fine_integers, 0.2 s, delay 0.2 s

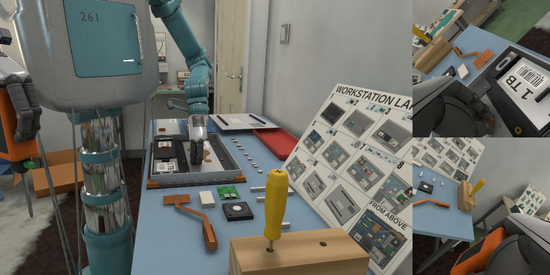R 336 -295 227, 2 0 -100, 97 26 2, 36, tips 15 19 124, 20 70 125, 4 70 125. L 290 154 29, -8 7 -99, -77 63 10, 0, tips 15 -40 123, 24 -52 125, 6 -52 124. Base. Camera 832 -413 348, -63 72 -30, 75 66 0
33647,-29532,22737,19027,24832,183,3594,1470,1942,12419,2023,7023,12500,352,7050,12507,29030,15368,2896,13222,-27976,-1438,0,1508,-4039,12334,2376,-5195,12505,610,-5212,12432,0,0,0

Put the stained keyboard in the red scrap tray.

33606,-29521,22842,19026,24830,180,2105,1686,4845,11621,1934,5050,11920,381,6072,12157,29033,15372,3708,13219,-27982,-1477,0,2041,-7728,10079,1874,-3367,11495,431,-3474,11296,2,3,-3
